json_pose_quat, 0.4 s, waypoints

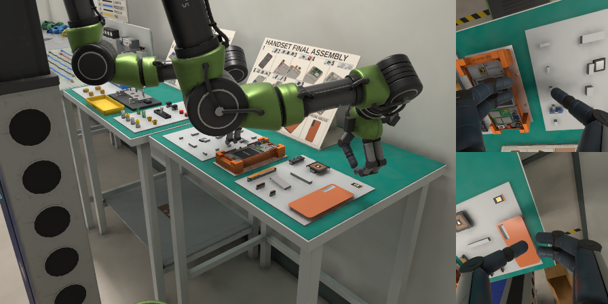R 483 -338 93, 0 0 -100, -26 -97 0, 10, tips 0 -14 129, 12 13 131, -12 13 131. L 427 75 48, -3 -8 -100, 29 95 -9, 56, tips 0 37 136, 12 -36 137, -12 -36 137. Base. Camera -229 -817 527, 54 73 -43, 80 -60 -2
{"right": {"position": [0.483, -0.338, 0.093], "rotation": [0.000, -0.992, 0.129, -0.001], "gripper": 0.010, "thumb": [0.000, -0.014, 0.129], "index": [0.012, 0.013, 0.131], "middle": [-0.012, 0.013, 0.131]}, "left": {"position": [0.427, 0.075, 0.048], "rotation": [0.007, -0.149, -0.988, 0.043], "gripper": 0.056, "thumb": [0.000, 0.037, 0.136], "index": [0.012, -0.036, 0.137], "middle": [-0.012, -0.036, 0.137]}, "base": [0.000, 0.000, 0.000]}

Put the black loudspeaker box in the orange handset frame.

{"right": {"position": [0.483, -0.337, 0.093]}, "left": {"position": [0.409, 0.116, 0.044], "rotation": [0.008, -0.102, -0.992, 0.073], "gripper": 0.085, "thumb": [0.000, 0.055, 0.145], "index": [0.012, -0.054, 0.146], "middle": [-0.012, -0.053, 0.146]}}
